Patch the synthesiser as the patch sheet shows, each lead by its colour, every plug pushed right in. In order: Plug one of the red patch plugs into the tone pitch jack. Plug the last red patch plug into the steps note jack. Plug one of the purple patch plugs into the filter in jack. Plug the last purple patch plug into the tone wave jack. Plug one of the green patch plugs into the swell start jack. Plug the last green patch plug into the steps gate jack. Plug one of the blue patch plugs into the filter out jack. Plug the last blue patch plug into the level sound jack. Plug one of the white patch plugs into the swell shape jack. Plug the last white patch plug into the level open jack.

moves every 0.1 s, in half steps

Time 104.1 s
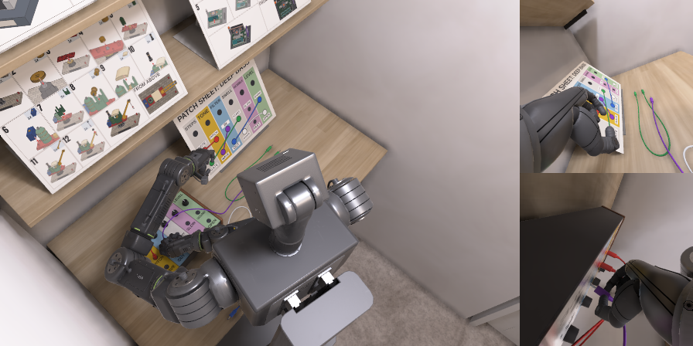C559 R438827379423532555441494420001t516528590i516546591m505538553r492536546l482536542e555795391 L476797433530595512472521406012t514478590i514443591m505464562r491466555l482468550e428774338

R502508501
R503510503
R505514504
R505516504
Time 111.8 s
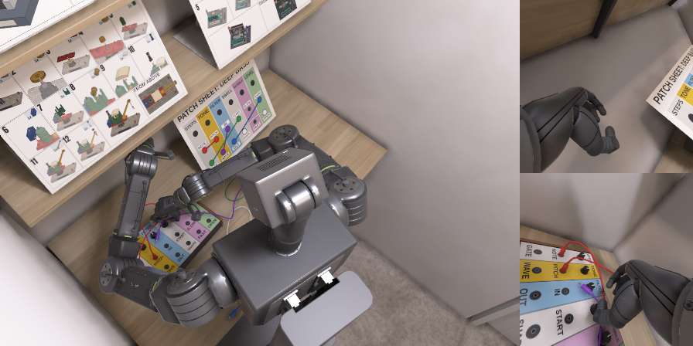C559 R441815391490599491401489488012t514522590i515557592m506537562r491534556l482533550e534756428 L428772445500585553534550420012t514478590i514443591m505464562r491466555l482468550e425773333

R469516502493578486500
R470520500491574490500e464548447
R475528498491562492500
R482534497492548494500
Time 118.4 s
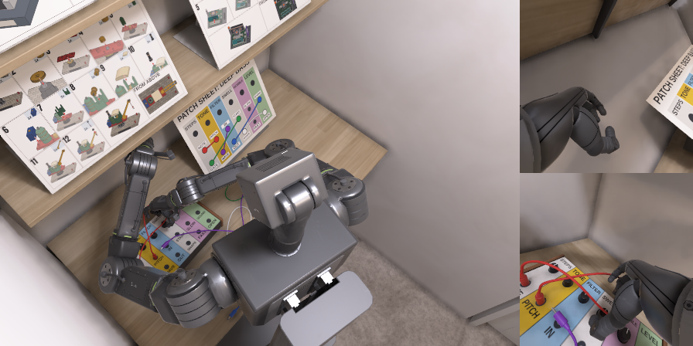C559 R434818392487594469408500539042t513502599i513577600m506537562r491534556l482533550e532764421 L428772445500585553534550420012t514478590i514443591m505464562r491466555l482468550e425773333

R503486497
hold
L503498499
hold
hold
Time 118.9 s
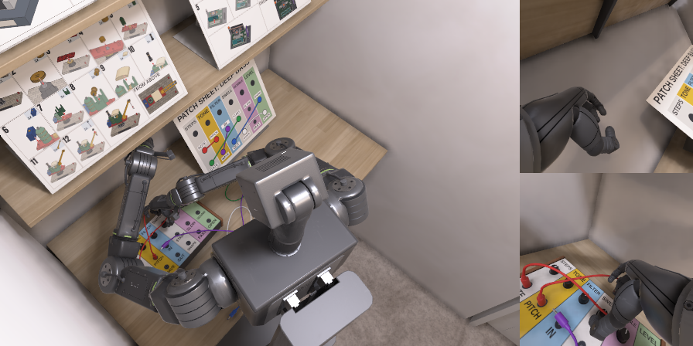C559 R434817392487594469408501539042t513502599i513577600m506537562r491534556l482533550e532764422 L428772445500585553534550420012t514478590i514443591m505464562r491466555l482468550e425773333

R509498495499502502500t500505494i500494494
R515498489497508501500t501511492i501489492
R527498483495514502500t501512493i501489493
R534500476494520504500t500510496i501490497
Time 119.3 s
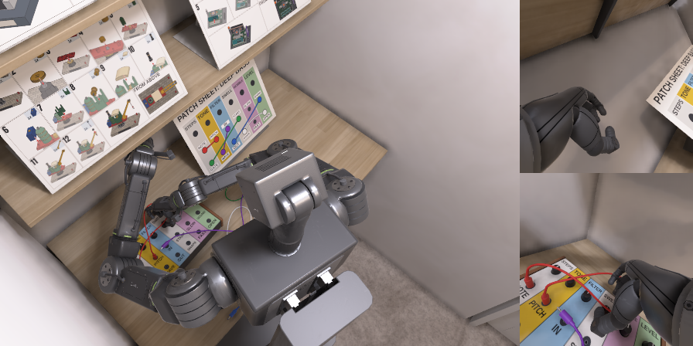C559 R437816390485593468410501544026t514513592i513566592m506537562r491534556l482533550e534765422 L428772445500585553534550420012t514478590i514443591m505464562r491466555l482468550e425773333

R540500472493524506500t500508498i500494499
R544498469493526506500t500504499i500495499
R544498469493526506500i500495500
R543500471493524506500
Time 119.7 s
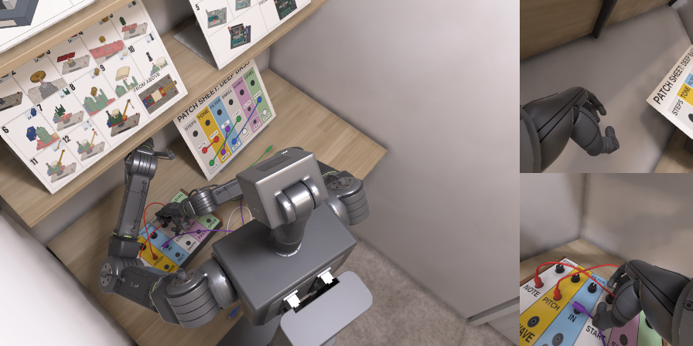C559 R443816385477592467417500556017t514518590i514559592m506537562r491534556l482533550e540772420 L428772445500585553534550420012t514478590i514443591m505464562r491466555l482468550e425773333

R534508476494520504500t500501500i500497500
R525518482497514503500t500503500e519522486
R515528489497508501500t501504500e511514489
R507534494t500502500i500497499r500500499
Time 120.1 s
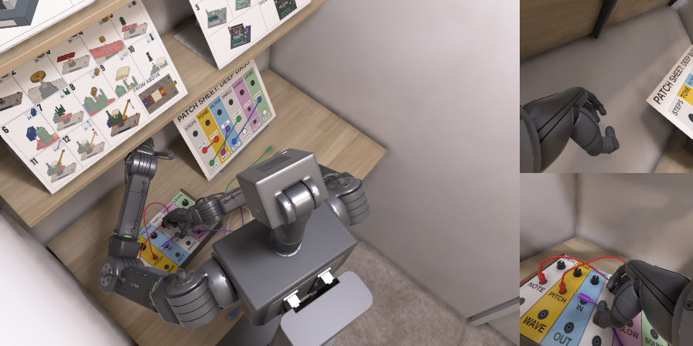C559 R447819383473590467422500562014t514520590i514557591m506537562r491534556l482533550e545776417 L428772445500585553534550420012t514478590i514443591m505464562r491466555l482468550e425773333

R503532497i500500501r500500499
R503528499t500501499i500498499
R503518499t501501500i500501500r500500501
Ri500501500 L503498499
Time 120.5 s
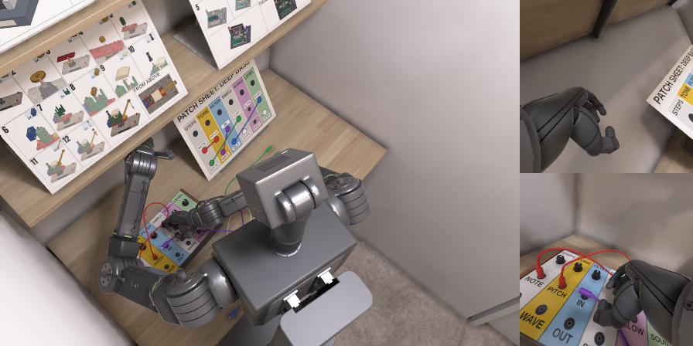C559 R447824383473590467422500563011t514522590i515555591m506537562r492534555l482533550e545778416 L428772445500585553534550420012t514478590i514443591m505464562r491466555l482468550e425773333

Rt500500501
hold
hold
R496506494
R491512490
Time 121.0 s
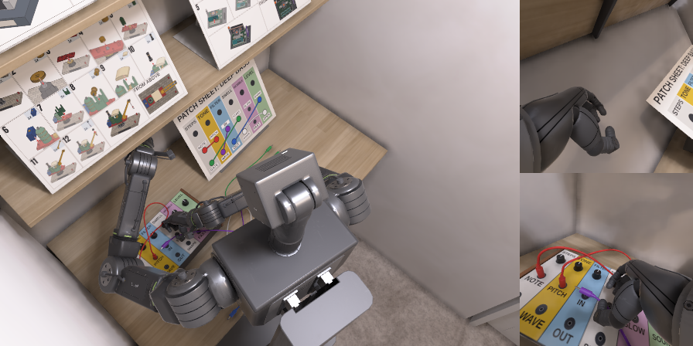C559 R446825382473590467422500563012t514522591i514557592m506537562r492534556l482533550e545778415 L428772445500585553534550420012t514478590i514443591m505464562r491466555l482468550e425773333

R482520481
R475528478
R471532477
R473534482502502501500
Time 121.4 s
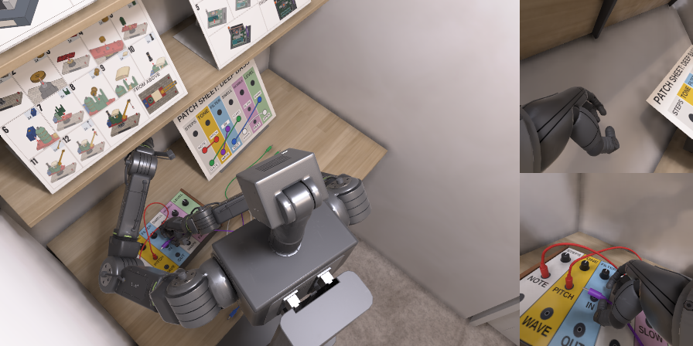C559 R442829379473590467422500563012t514522591i514557592m506537562r492534556l482533550e541780411 L428772445500585553534550420012t514478590i514443591m505464562r491466555l482468550e425773333

R481530489r500500499
R488526497
R496520500500500500500
R499514502
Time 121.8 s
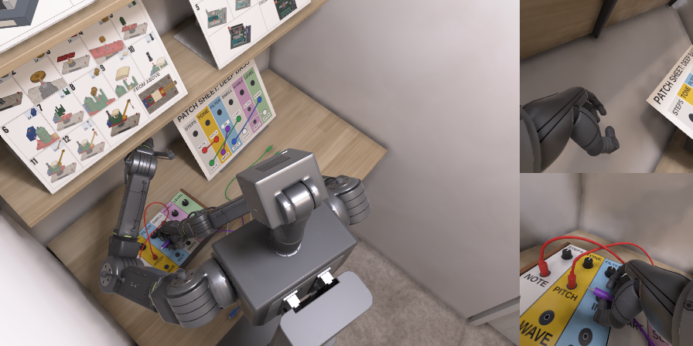C559 R440834378473590467422500563012t514522591i514557592m506537562r492534555l482533550e539782408 L428772445500585553534550420012t514478590i514443591m505464562r491466555l482468550e425773333

R502508501
hold
hold
hold
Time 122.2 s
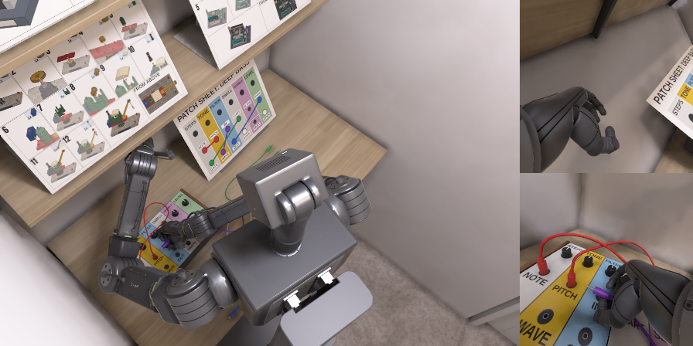C559 R440834379473590467422500563012t514522591i514557592m506537562r492534555l482533550e539782408 L428772445500585553534550420012t514478590i514443591m505464562r491466555l482468550e425773333

hold
hold
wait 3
Rt500505500i500496500
Ri500495500
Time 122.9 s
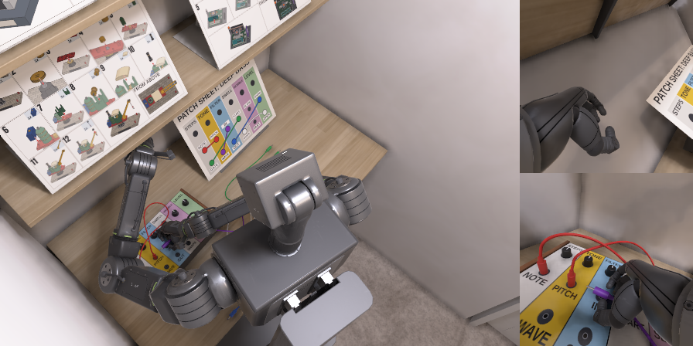C559 R440834379473591467422500563012t514522591i514557592m506537562r492534555l482533550e539782408 L428772445500585553534550420012t514478590i514443591m505464562r491466555l482468550e425773333

R503500499
Ri501495500
Ri501495500
Rt500501500i501495500
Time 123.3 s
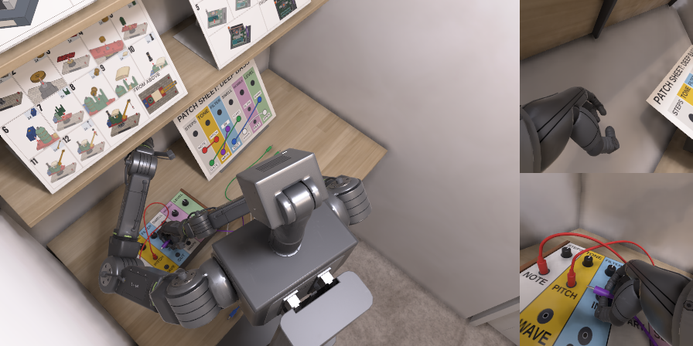C559 R440835379473591467422500563004t515527591i515551592m506537562r492534555l482533550e539782408 L428772445500585553534550420012t514478590i514443591m505464562r491466555l482468550e425773333

Rt500502500i500497500
Rt500504498i501495497l500500499
Rt501512493i502488492m500500497r500500498l500500498
Rt502516490i504484488
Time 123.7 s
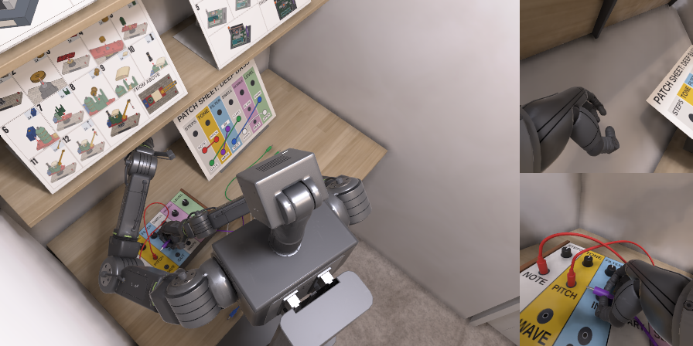C559 R440835379473591467422500563001t515528590i516547591m506537562r492534555l482533549e539782408 L428772445500585553534550420012t514478590i514443591m505464562r491466555l482468550e425773333

Rt501512494i502489493r500500497l501500498
Rt501508496i501491496m500500497l501500498
Rr500500498
Rm500500497r500500498l500500498
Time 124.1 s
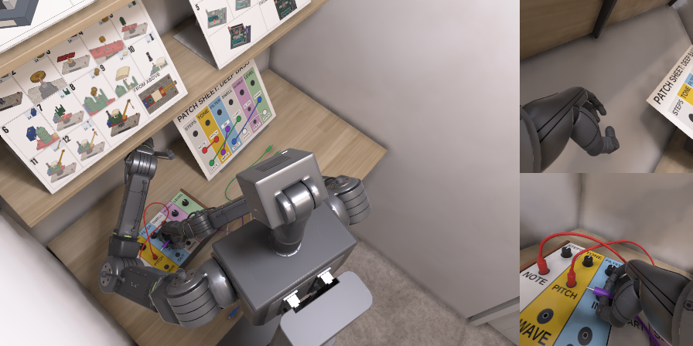C559 R440835379473591467422500563001t515528590i518547591m506537558r492533552l483533547e539782408 L428772445500585553534550420012t514478590i514443591m505464562r491466555l482468550e425773333

Rm500500497r500500498l500500498
R503500499
Rt502509496m500500498r500500498l500500498e496494505
hold
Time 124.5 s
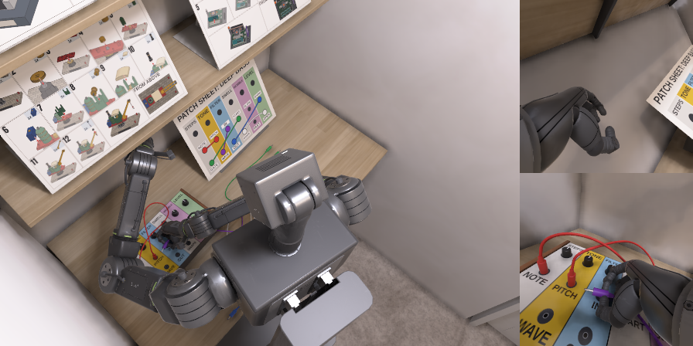C559 R440835379473590467422500563001t514528590i520546591m506537555r492533550l482533545e539782408 L428772445500585553534550420012t514478590i514443591m505464562r491466555l482468550e425773333

Rm500501498r500501498l500501499
hold
Rt503511495i498491494l500501499
R503498499t503513494i498489493r500501499l500501499
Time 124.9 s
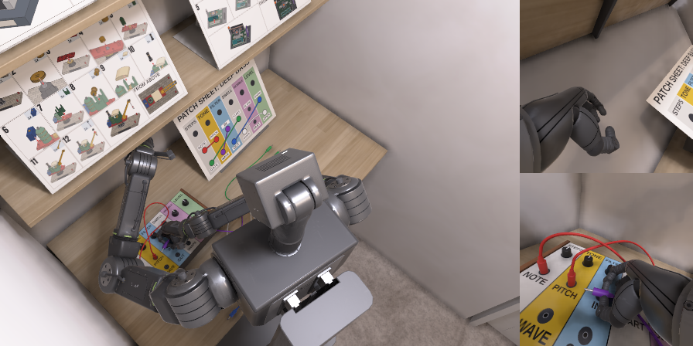C559 R440835379473591467422500563002t514528590i519546591m506538553r492534548l482534544e538781408 L428772445500585553534550420012t514478590i514443591m505464562r491466555l482468550e425773333

R503496499t503515492i499487491
R503486499t504514493i500488493
R501474498t503509496i500492496m500500499r500501499l500501499
R501456498
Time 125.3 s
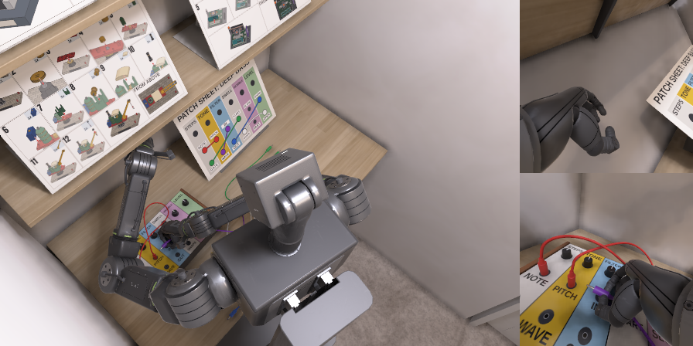C559 R440833379473591467422500563001t516528590i516547591m506538553r492535547l482535543e539781409 L428772445500585553534550420012t514478590i514443591m505464562r491466555l482468550e425773333

R503438499
R503424499503498499500r499501500
R503418499506492496500e482464532
R502422496514482488500t501511494i500489493m500500501l500500501e469452537
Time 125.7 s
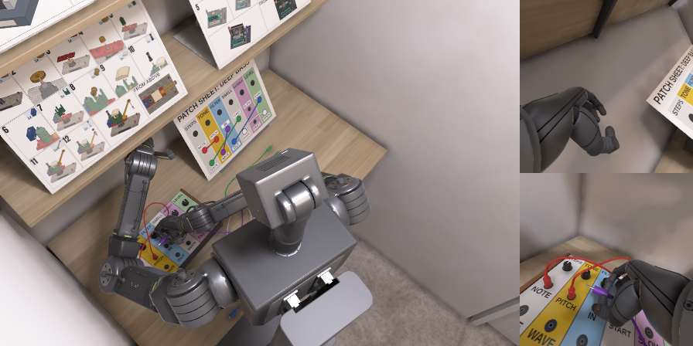C559 R440822379474591468422500562002t517528590i517547592m506538552r491536547l482535542e538778412 L428772445500585553534550420012t514478590i514443591m505464562r491466555l482468550e425773333

R502430494524472484500t501513493i501488492e458440537
R503442493535462478500t502515491i501486490
R504450491543454477500t502517490i502484489
R507458490550448476500t502518489i503483488
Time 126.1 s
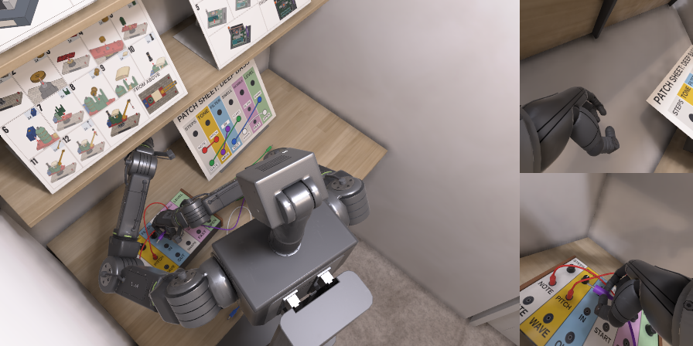C559 R441812378488597481411499547001t517529590i516547591m506538553r491536547l481535543e530768417 L428772445500585553534550420012t514478590i514443591m505464562r491466555l482468550e425773333

R507466488553446479500t502519489i504483488
R507474488555444482500
R507482488556444487500e455440504
R507488488556446491500e460444502
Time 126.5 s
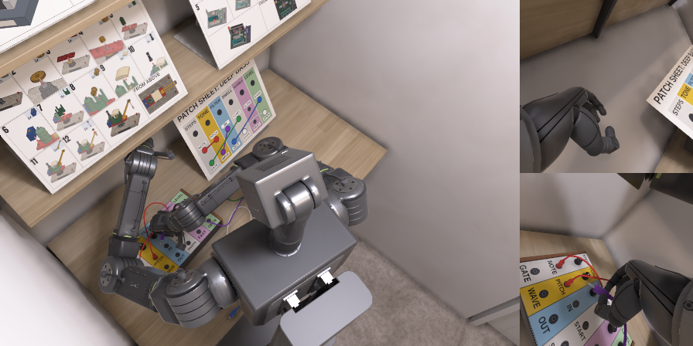C559 R442808377500600510401499516001t517529590i516547591m506538553r491536547l481535543e522758419 L428772445500585553534550420012t514478590i514443591m505464562r491466555l482468550e425773333

R509492489556446496500t501515492i503486491m500500499e472466499
R509492489556446500500t500510495i502490494r500500499l500500499e488496493
R511494489557446505500t500508496i502492495e501512494
R512494488554446510500e503506499
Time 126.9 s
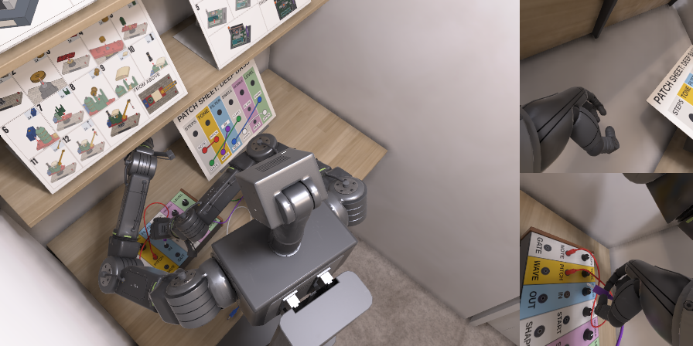C559 R442806377493591541401499485001t517529590i517547592m506538552r491536547l481535542e519755418 L427772445500585553534550420012t514478590i514443591m505464562r491466555l482468550e425773333

R512496488555444515500l501500500
R512494488553444518500
R513496490551446522500
R514496488549446528500e519496517
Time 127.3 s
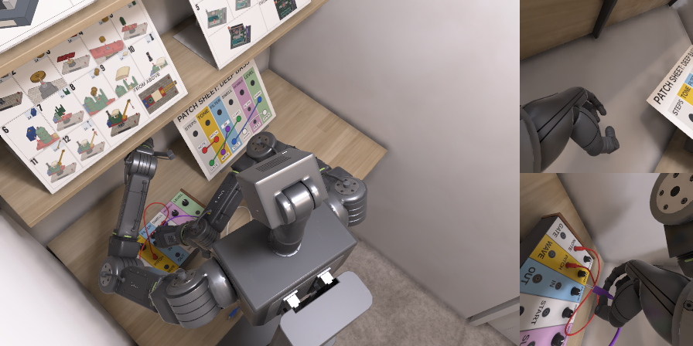C559 R443805375469573560411499455001t516528590i518547592m506538552r491536546l482536542e519753419 L428772445500585553534550420012t514478590i514443591m505464562r491466555l482468550e425773333

R515496489548446531500e542524518
R512500492542446533500e562548518
R511504494538450534500t501510495i500490494m500500501e570556515
R504516500530458530500t501512494i500488493e563552510
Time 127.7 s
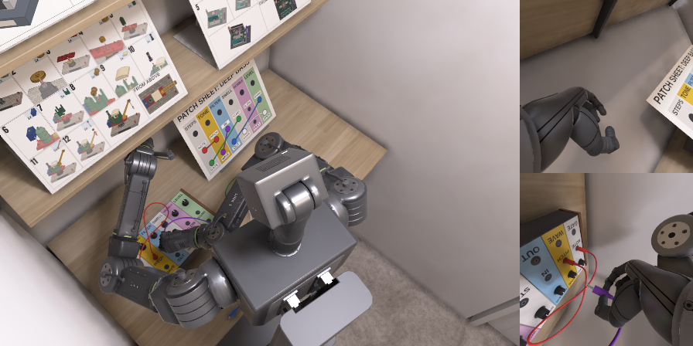C559 R444804374439549562429500430001t516528590i517547592m506538552r491536546l482536542e527758422 L428772445500585553534550420012t514478590i514443591m505464562r491466555l482468550e425773333

R495532507522470525500t501514492i501487491e555552499
R486548513514480517500t501516491i503486490e541548489
R480558517t502517490i503484489
R480558517t502519488i504482487
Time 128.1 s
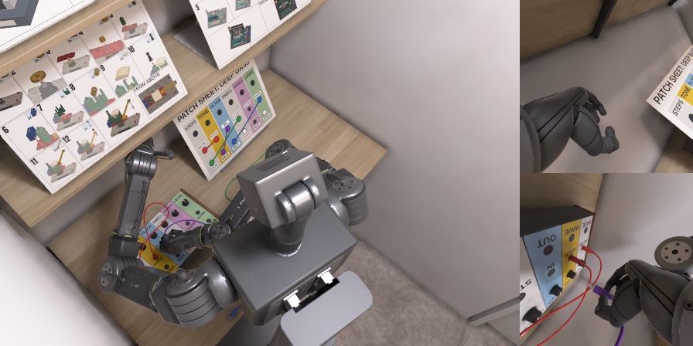C559 R441810376426535557439500421001t516529590i516547591m506538553r491536546l482536542e534766421 L428772445500585553534550420012t514478590i514443591m505464562r491466555l482468550e425773333

R483548514
R490534509t502519489
R496520505
Rt501515492i503486491m500500499
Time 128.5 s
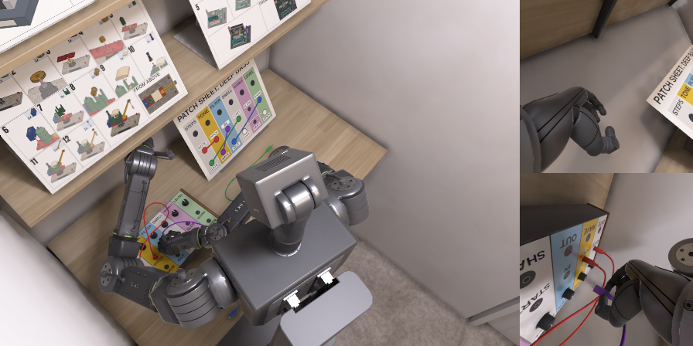C559 R439817378425535556440500420001t516529590i516547591m506538553r491536546l482536542e535770418 L428772445500585553534550420012t514478590i514443591m505464562r491466555l482468550e425773333

Rt500510495i502490494
Rt500508496i502492495
hold
Ri501491495
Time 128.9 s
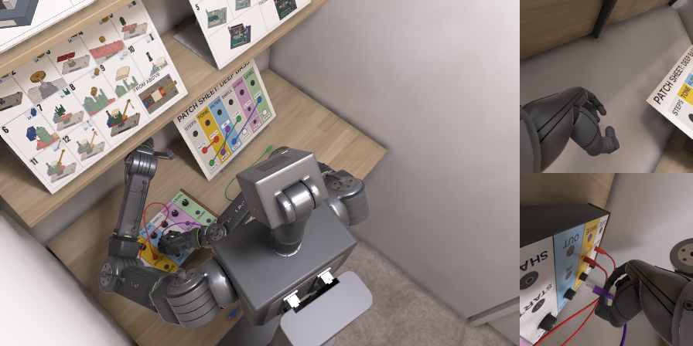C559 R439817378425535556440500420001t516528590i517547592m506538552r491536546l482536542e535770418 L428772445500585553534550420012t514478590i514443591m505464562r491466555l482468550e425773333

hold
hold
hold
hold
